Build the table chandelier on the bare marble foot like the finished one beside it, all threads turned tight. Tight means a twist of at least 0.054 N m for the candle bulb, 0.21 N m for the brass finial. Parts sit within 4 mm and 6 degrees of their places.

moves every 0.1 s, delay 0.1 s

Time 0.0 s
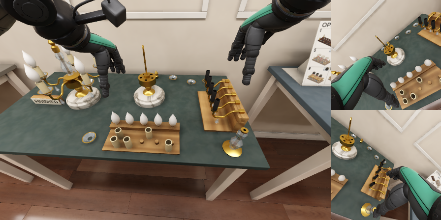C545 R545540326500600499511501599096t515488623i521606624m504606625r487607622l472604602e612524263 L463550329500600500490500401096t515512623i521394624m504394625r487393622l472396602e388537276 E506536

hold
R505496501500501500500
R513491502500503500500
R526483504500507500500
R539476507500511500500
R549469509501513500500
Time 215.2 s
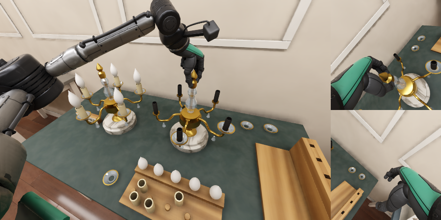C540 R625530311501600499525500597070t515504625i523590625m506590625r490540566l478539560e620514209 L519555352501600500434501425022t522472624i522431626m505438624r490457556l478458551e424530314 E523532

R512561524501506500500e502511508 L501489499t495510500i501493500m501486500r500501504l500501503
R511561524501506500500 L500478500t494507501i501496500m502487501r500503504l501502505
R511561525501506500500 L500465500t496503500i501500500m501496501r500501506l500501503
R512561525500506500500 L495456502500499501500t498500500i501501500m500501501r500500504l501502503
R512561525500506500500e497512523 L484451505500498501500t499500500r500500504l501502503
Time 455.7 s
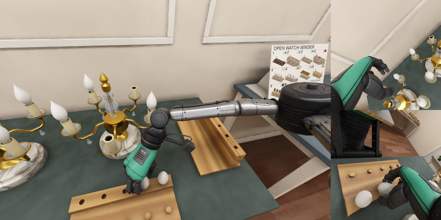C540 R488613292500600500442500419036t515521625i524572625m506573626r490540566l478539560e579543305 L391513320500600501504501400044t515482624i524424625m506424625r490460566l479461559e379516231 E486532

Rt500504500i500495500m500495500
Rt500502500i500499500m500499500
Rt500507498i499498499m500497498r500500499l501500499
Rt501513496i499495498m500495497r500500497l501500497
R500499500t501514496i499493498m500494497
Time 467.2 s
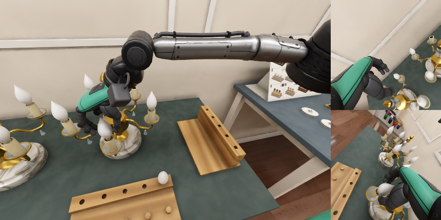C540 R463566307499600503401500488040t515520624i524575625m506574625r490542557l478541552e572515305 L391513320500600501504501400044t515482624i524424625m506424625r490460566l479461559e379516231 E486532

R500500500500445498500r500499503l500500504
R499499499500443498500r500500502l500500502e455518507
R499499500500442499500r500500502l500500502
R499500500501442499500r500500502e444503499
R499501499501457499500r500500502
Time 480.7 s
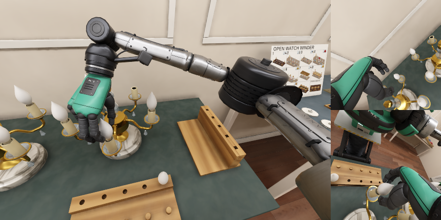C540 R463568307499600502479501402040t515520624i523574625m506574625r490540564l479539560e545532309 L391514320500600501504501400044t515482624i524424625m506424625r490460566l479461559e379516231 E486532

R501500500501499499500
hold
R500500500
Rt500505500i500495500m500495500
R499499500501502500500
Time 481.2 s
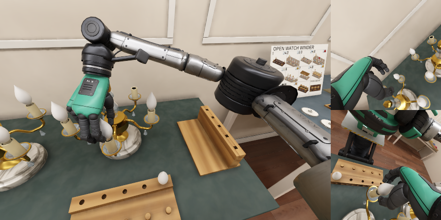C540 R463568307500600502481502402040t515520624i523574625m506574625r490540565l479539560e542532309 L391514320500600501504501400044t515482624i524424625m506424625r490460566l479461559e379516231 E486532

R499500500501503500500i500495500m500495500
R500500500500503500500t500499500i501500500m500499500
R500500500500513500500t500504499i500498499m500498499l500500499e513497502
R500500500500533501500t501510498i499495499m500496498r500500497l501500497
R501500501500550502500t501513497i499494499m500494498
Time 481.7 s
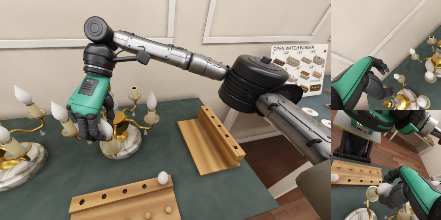C540 R463567307500600503467503406030t515524624i524570625m506569625r490540565l479539559e545531309 L391513320500600501504501400044t515482624i524424625m506424625r490460566l479461559e379516231 E486532

R502499500500556502500i499494499r500500497l501501497e553493499
R502500499500557502500t501512497i499492498m499493498r500500497l501500497
R501500499500556502500l500500498
R500500499500555503500r499500497l500500498e530475491
R500500499500552503500i499493499m500494499r499500497l500500498
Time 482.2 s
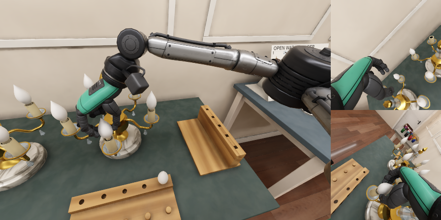C540 R463567307501600503406502465028t515526624i524569625m506568625r491540561l479539555e567527308 L391513320500600501504501400044t515482624i524424625m506424625r490460566l479461559e379516231 E486532

R500500499500549502500
R500500499500549502500r500501498l500501498e494482496
R499500499500550502500
R499500499500552502500
R499501500500555501500r500501499l500501499
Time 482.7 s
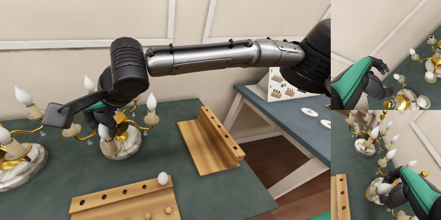C540 R463568307500600503419498559028t515525624i524569625m506568625r490541557l479540552e569516306 L391514320500600501504501400044t515482624i524424625m506424625r490460566l479461559e379516231 E486532

R499500500500543501500
R499500500501522500500
R500500500500507499500m500495498r500502499l500501500
hold
R500500500500500500500
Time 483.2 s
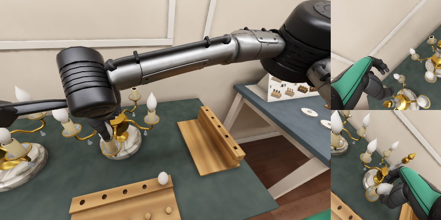C540 R463568307500600503456497590028t515525624i524568625m506568625r490543556l478542551e557511306 L391514320500600501504501400044t515482624i524424625m506424625r490460566l479461559e379516231 E486532

R500500500
R500500500500499500500t501506499i500497499m500498499
R501500500500498500500t500499500i500501500m500501500
R501501500500484500500e515504500
R501501500499462499500t500499500i500502500m500502500
R501500500500449498500t500498500i500502500m500502500e537516500
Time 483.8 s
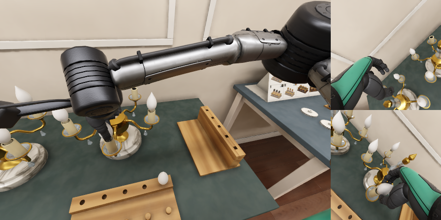C540 R463568307499600503449497586031t515524624i524570625m506569625r490543556l478542551e559512306 L391514320500600501504501400044t515482624i524424625m506424625r490460566l479461559e379516231 E486532

R501499500500447499500t500497500i500503500m500503500
R501499500500449499500i500503500m500503500
R500499500500450500500m500503500r500499502l500499501
R499498501500450500500t500499500l500500503
R499499501500448499500t500499500r500498506l500499504e485535508
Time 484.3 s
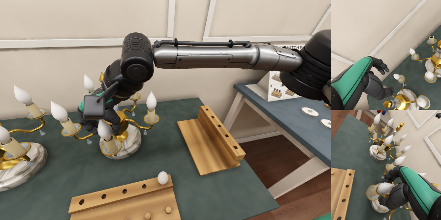C540 R463568307500600503403500522037t515521624i524574625m506573625r490543556l478542551e572521307 L391513320500600501504501400044t515482624i524424625m506424625r490460566l479461559e379516231 E486532

R500500501500444499500r500499504l501498506
R500500500500442499500
R499499500501441499500t500499500r500498503l500500502
R499500499501441498500r500498503l500500502e447500501
R499500499501444498500r500499503e447491497
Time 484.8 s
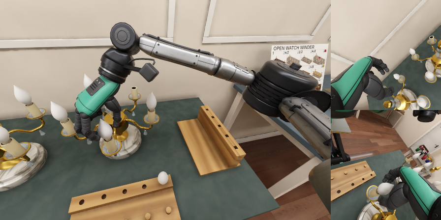C540 R463568307499600502426501433039t515520624i524574625m506574625r490541561l478540558e557535310 L391513320500600501504501400044t515482624i524424625m506424625r490460566l479461559e379516230 E486532

R500499500501462498500
R500499500501483499500r500501501l501499501
Rr500501501
hold
hold
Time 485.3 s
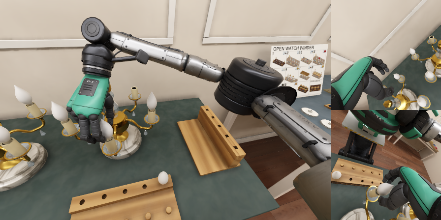C540 R463568307499600502482502402040t515519624i524574625m506574625r490540565l479539560e542533309 L391514320500600501504501400044t515482624i524424625m506424625r490460566l479461559e379516231 E486532

hold
R499500499500502499500t500504500i500495500m500495500
R500500500500504499500
R500499500500504500500t500504501i500495500m500495500
R501499500500507500500t500503501i500497500
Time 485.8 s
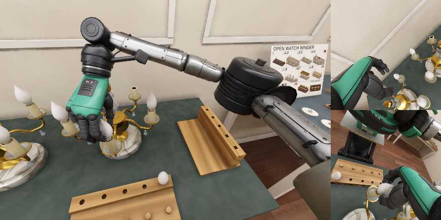C540 R463568307500600502480502402035t515521624i524571625m506571625r490540566l479539560e542533309 L391514320500600501504501400044t515482624i524424625m506424625r490460566l479461559e379516231 E486532

R500500500500524501500t500501500i500499500m501500500e524499503
R500500500500544501500t501504499i499497499m500498499l500500499
R501500500500555502500t501510497i499495498m500495498r500500497l500500497
R502500500500558502500t502513497i499493498m500494498l501500497e552489497
R501500500500557502500r500500497
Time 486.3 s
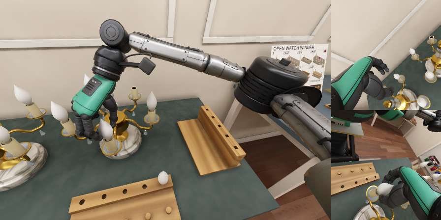C540 R463568307501600503441503420030t515524624i524569625m506569625r490540566l479539559e557532310 L391514320500600501504501400044t515482624i524424625m506424625r490460566l479461559e379516231 E486532

R501500499500556502500t502512497i499492498m500494498r500500497l501501497
R500500499500554503500
R500500499500552503500r499500497l500500498
R500500498500550502500i499493499r499500497l500500498
R500500499500550501500e488486500
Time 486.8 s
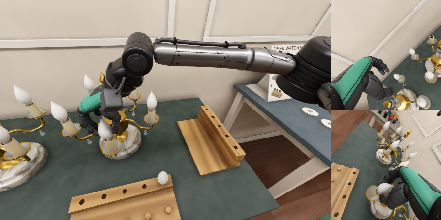C540 R463568307500600502401500514028t515525624i524568625m506568624r490540560l479540555e572521307 L391513320500600501504501400044t515482624i524424625m506424625r490460566l479461559e379516231 E486532

R499500499500551501500r500501498l500501498
R499500499501554502500
R499500499501549501500
R499499499501529500500r500501499l500501499
hold
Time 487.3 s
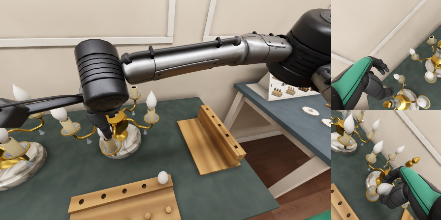C540 R463567306499600502442498582028t514525624i524568625m506568624r490541557l479540552e559513306 L391513320500600501504501400044t515482624i524424625m506424625r490460566l479461559e379516231 E486532

hold
Rr500501499
Rt501508499i499496499m500497499
R501500499501499500500t500501500i500499500m500499500r500500501
R501500499501490500500t500499500i500501500m500501500r500499501e511500500
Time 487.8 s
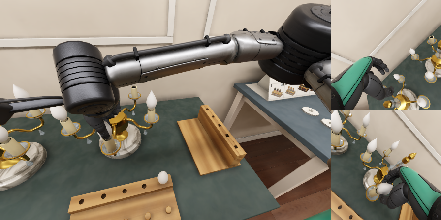C540 R463567307500600502456498590028t515525624i524568625m506568625r490542556l478541551e557513306 L391513320500600501504501400044t515482624i524424625m506424625r490460566l479461559e379516231 E486532

R501500500500469499500t500499500i500501500m500501500
R501500500500452499500t500498500i500502500m500502500e539516500
R502501500500446499500t500497500i500503500m500503500
R501500500500447499500i500503500m500503500
R500498501500449499500m500502500e512520501
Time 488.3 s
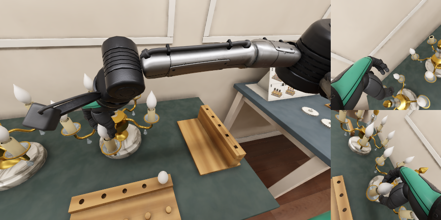C540 R463567306500600503415499552035t514522624i524572626m506571625r490541557l478541551e569518306 L391513320500600501504501400044t515482624i524424625m506424625r490460566l479461559e379516231 E486532

R500499500500449499500
R500499500500447499500i500501500m500501500r500500502l500500503
R500500500500444498500t501499500m500501500r500499506l500499503
R499500501500442499500m500501500l501497504
R499500501500441499500l501498504
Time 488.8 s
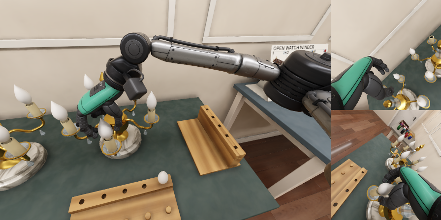C540 R463568307500600503404501472038t514520624i524574626m506573625r490541558l478541553e567530309 L391513320500600501504501400044t515482624i524424625m506424625r490460566l479461559e379516231 E486532

R499500500500441498500r500500502l500499504
R499499499501442498500t500499500r500500502e446498497
R500499499501458498500r500500502l500500502
R500499500501480499500r500500502
hold
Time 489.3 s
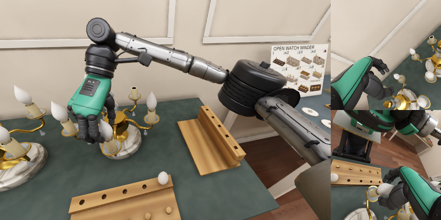C540 R463568307499600502473502404040t515519624i524574626m506574625r490540564l478539559e544534309 L391513320500600501504501400044t515482624i524424625m506424625r490460566l479461559e379516230 E486532

hold
hold
hold
R499500499500502499500t500503500i500495500m500496500
R499500499500503499500t500504500i500494500m500495500
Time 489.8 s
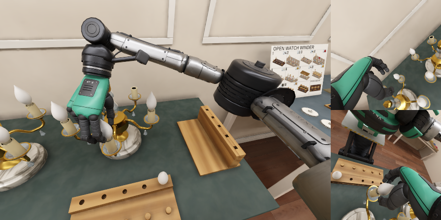C540 R463568307499600503481503402040t515519624i524574626m506574625r490540566l479539559e542534309 L391514320500600501504501400044t515482624i524424625m506424625r490460566l479461559e379516230 E486532

R500499500500503500500t500504500i500494500
R501499500500506500500t500503500m500496500
R501500500500524501500t500503500i500499499
R501500500500545501500t500501500i499497499m500499500e543500504
R502500501500556502500t501507499i499495499m500498499r500500498l500501499
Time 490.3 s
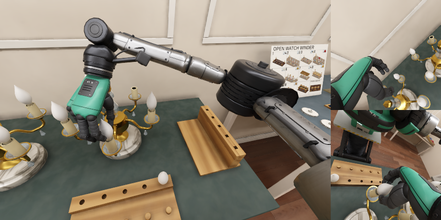C540 R463568307500600503466503406031t515523624i524569626m506568625r490540566l479539559e546534310 L391514320500600501504501400044t515482624i524424625m506424625r490460566l479461559e379516231 E486532

R502500500500558503500t501512497i499492498m500495498r500500497l501500497
R501500500500557503500t501513497i499492498m500494498l501501497e545484494
R500500499499556502500t501513497i499491498m500493498r500500497
R500500499500553502500r500500497l500500498
R500500499500551502500l500500498
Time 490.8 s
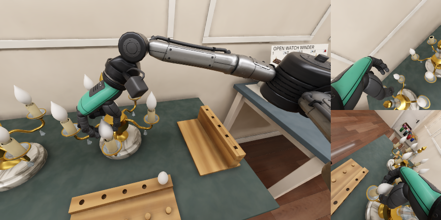C540 R463568307501600503405502468028t515525624i524568625m506568625r491540563l479540557e569528308 L391513320500600501504501400044t515482624i524424625m506424625r490460566l479461559e379516230 E486532

R500500499500552502500r499500497l500500498e499485498
R500500499500554502500
R499500499501556502500t503513497r500501497l500501498
R499500499501557502500
R499500499501546502500
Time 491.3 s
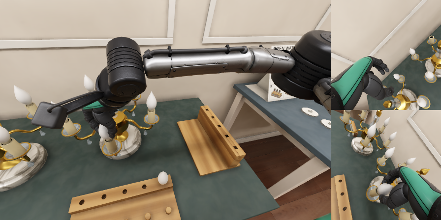C540 R463568307500600502424499564028t514525624i524567625m507568625r490540559l479540553e566519307 L391514320500600501504501400044t515482624i524424625m506424625r490460566l479461559e379516230 E486532

R499500499501524501500r500501499l500501498
hold
R500500500500501499500
Rt503513497r499501499
hold
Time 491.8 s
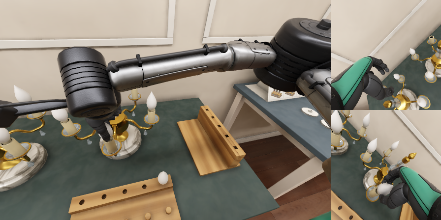C540 R463568307499600502456498590028t515525624i524567625m507567625r490542557l478542551e557517308 L391514320500600501504501400044t515482624i524424625m506424625r490460566l479461559e379516231 E486532

Rt501507499i499496499m500497499
R501500499501498500500t499500500i500500501m500500501r501499501
R501500499501497500500t500499500i500501500m500501500
R500500499500497500500t500498500i500501500m500502500
R500500500499486500500t500498500i500502499m500502499
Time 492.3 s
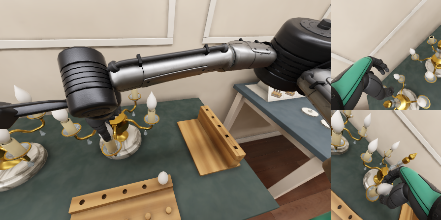C540 R463568307500600503455497589030t515524624i524569626m507569626r490542557l478542551e557517308 L391514320500600501504501400044t515482624i524424625m506424625r490460566l479461559e379516231 E486532

R500500500500465499500t500497500i500502500m500503500
R502500500500450499500i500503500m500503500e538514498
R502499500500446499500i500504500m500503500r500500502l500499501
R501498501500447499500t500499500r499499504l501498505
R500499501500448499500l501498505
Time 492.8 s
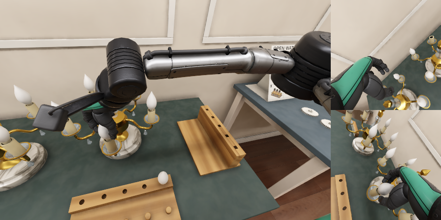C540 R463568306501600503412499547038t514520624i524573625m507573625r491541557l478541551e569522307 L391513320500600501504501400044t515482624i524424625m506424625r490460566l479461559e379516231 E486532

R499500501500449499500t501499500m500501500r500499506l501498504
R500499501500448499500r500500504l500500504
R500499501500446499500r500501503
R500500500500444499500r500500502l500500502e462513506
R499500500500442498500l500500501
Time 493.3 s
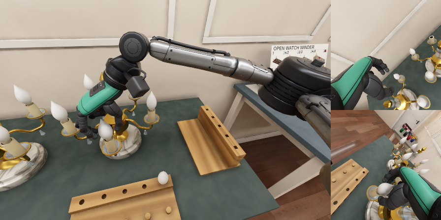C540 R463568307500600503409501458040t515520624i524575625m507575625r490540565l479539558e566533309 L391513320500600501504501400044t515482624i524424625m506424625r490460566l479461559e379516231 E486532

R499499500501442498500
R499499499501444498500e448498496
R499500499500463499500
R500499499500484499500
hold
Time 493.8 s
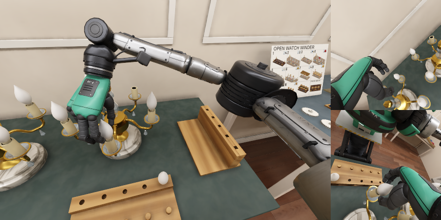C540 R463568307499600502475502403040t515519624i524575625m507575625r490540566l479539559e543534309 L391513320500600501504501400044t515482624i524424625m506424625r490460566l479461559e379516230 E486532

hold
R500500501
hold
Rt500504500i499495500m500495500
R500500501501502500500t500509500m500490500
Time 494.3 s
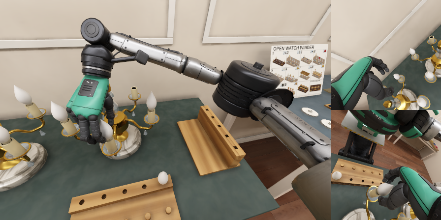C540 R463568307500600502481502402040t515519624i524575625m507575625r490540566l479539559e542534309 L391514320500600501504501400044t515482624i524424625m506424625r490460566l479461559e379516231 E486532

R500500501501503501500t500504500i500495500m500495500
R500500501500503501500t500503500i500495500m499500500
R500500500500503500500i500498500m499497499
R500500500500503500500t501510498i499495499m500493498r500501498l500500498
R500500500500503500500t501513497i499494498m500492498r500500497l501500497
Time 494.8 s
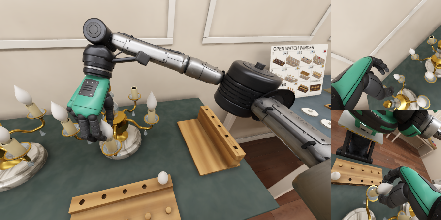C540 R463568307499600503477503403030t515524624i524570626m506569625r490540566l479539559e543534309 L391513320500600501504501400044t515482624i524424625m506424625r490460566l479461559e379516231 E486532

R500500500500503500500i499494498r500500497
R500500500500507500500t501514497i499493498m500492498r500500497l501501498
R501500500500514501500r500500497l500500498
R501500500500520501500m500493498r500500497l500500498e521500502
R501500500500523501500r500500497l500500498
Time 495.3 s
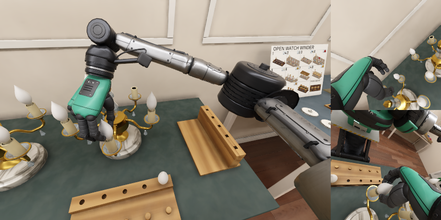C540 R463568307499600503466503406027t515526624i524569625m506567625r490540561l479540555e546535310 L391514320500600501504501400044t515482624i524424625m506424625r490460566l479461559e379516231 E486532

R500500500499519501500t501514496i499492498m500492497l500501498
R500500500499511501500r500501498l500501498
R500500500r499501498l500501498
hold
hold
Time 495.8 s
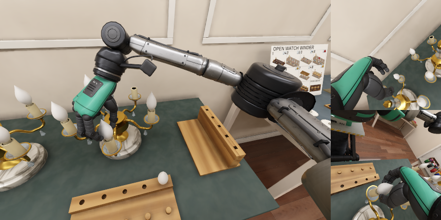C540 R463568307499600503443502418027t515526624i524569625m506567625r491541558l479541552e553535310 L391514320500600501504501400044t515482624i524424625m506424625r490460566l479461559e379516231 E486532

R501500500500507500500r500501499l500501499
R501500500500515500500
R501500500500519500500e517496500
R501500500500519500500r500502499
R501500500499512500500t501516496
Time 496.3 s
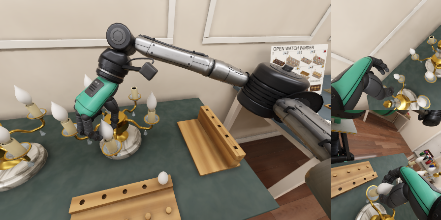C540 R463568307500600503430502429027t515526624i524569625m506567625r490542556l478542551e558535310 L391514320500600501504501400044t515482624i524424625m506424625r490460566l479461559e379516231 E486532

Rt501518495i499491498m500491497
Rt501519495
hold
Ri498491498
Rt502518495
R501500499500505501500
R501500499500513501500
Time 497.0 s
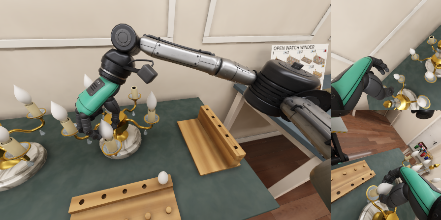C540 R463568307500600502423501437027t515526624i524569625m507567625r490543555l478542551e561534310 L391513320500600501504501400044t515482624i524424625m506424625r490460566l479461559e379516231 E486532

R501500499500520501500
R501500499500522501500t502519495i499490498m499490497
R500500499500517501500e512493498
R500500499500509501500
hold
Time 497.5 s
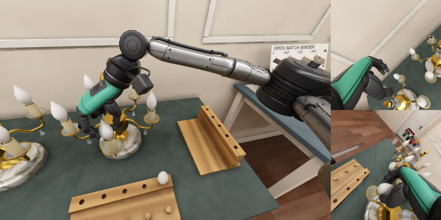C540 R463568307499600503408500462027t514526624i524568626m506567625r490543555l478542551e567532309 L391513320500600501504501400044t515482624i524424625m506424625r490460566l479461559e379516231 E486532

hold
R500500499500507499500t504520494m500490496
R500500499500514499500
R500500499500517500500
R500500499500517501500
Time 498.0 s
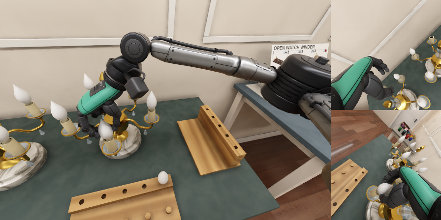C540 R463568307500600503404500473027t514526624i524568626m506567625r490543555l478542551e569530308 L391513320500600501504501400044t515482624i524424625m506424625r490460566l479461559e379516231 E486532

R500500499500511500500
Rt506520494
R500500500
hold
R501500500500502501500
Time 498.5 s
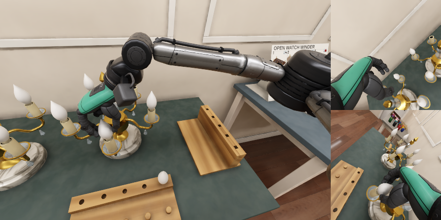C540 R463568307500600503401500488027t514526624i524568626m506567625r490543555l478542551e571528308 L391513320500600501504501400044t515482624i524424625m506424625r490460566l479461559e379516231 E486532

R501500499500510501500
R501500500500516501500t506520495i497490497e507489497
R501500500500513501500
R501500500500506500500
Rt509520494
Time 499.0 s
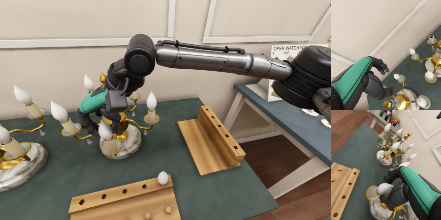C540 R463568307499600503400499503027t512526624i523568625m506568625r490543555l478542551e572526307 L391513320500600501504501400044t515482624i524424625m506424625r490460566l479461559e379516231 E486532

hold
Rt508515496i499493498m500492497
R501501500500500500500t502505499i500497499m500497499
R501501500500499500500t500499500i500501500m500501500
R500500500500498500500t500499500
